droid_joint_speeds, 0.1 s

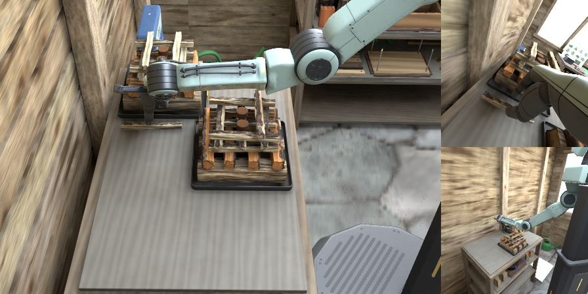R joints -42 40 50 -42 -86 101, 676 346 67, 18 5 -98, 58 -81 7, 13, tips 20 33 149, 21 79 150, 8 52 89, -13 49 79. Torso joints 712. Base. Camera -137 1154 1015, 42 -59 -69, -81 -59 1

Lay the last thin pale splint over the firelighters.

[0.02, 0.05, -0.41, -0.02, 0.28, 0.23, 0.89, 0.000, 0.000, 0.000, 0.000, 0.000, 0.000, 0.000, 0.000, 0.000, 0.000, 0.000, 0.000, 0.000, 0.000, 0.000, 0.00]
